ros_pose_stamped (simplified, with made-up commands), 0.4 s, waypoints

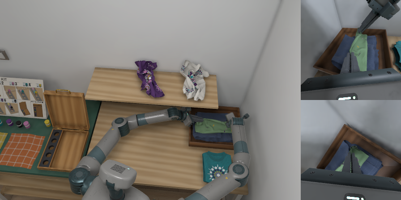R 904 -365 94, 58 17 -80, -52 -67 -52, 3. L 846 -184 96, 54 -62 -57, -76 -65 0, 4. Base. Camera -306 -354 1637, 58 28 -76, 42 -91 -1
right_pose: {position: {x: 0.9042, y: -0.3649, z: 0.0939}, orientation: {x: -0.880, y: 0.352, z: -0.248, w: 0.199}}
right_gripper: {position: 0.0034}
left_pose: {position: {x: 0.8462, y: -0.1845, z: 0.0961}, orientation: {x: 0.807, y: -0.369, z: 0.420, w: 0.192}}
left_gripper: {position: 0.0040}
base: {forward: 0.0000, left: 0.0000, turn_left: 0.000}

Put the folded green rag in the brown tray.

right_pose: {position: {x: 0.9275, y: -0.3574, z: 0.0779}, orientation: {x: -0.883, y: 0.352, z: -0.243, w: 0.193}}
right_gripper: {position: 0.0000}
left_pose: {position: {x: 0.8698, y: -0.1766, z: 0.0819}, orientation: {x: 0.816, y: -0.374, z: 0.400, w: 0.184}}
left_gripper: {position: 0.0000}
base: {forward: -0.0001, left: 0.0001, turn_left: 0.000}
